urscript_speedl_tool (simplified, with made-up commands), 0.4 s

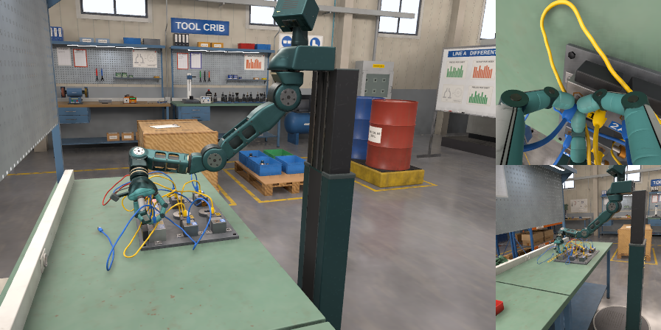R -305 495 1168, 32 91 -25, 2 26 96, 8, tips 0 -14 138, 7 4 135, -13 8 139. Base. Camera 1414, 1 24 97, 100 -2 0

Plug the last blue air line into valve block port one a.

speedl(in_tool([0.009, 0.005, 0.016, -0.12, -0.07, 0.06]), a=5)
rq_move(255)
set_thumb([0.000, 0.000, 0.000])
set_index([0.000, 0.000, 0.000])
set_middle([0.003, 0.000, -0.002])
set_base([0.000, 0.000, 0.000])
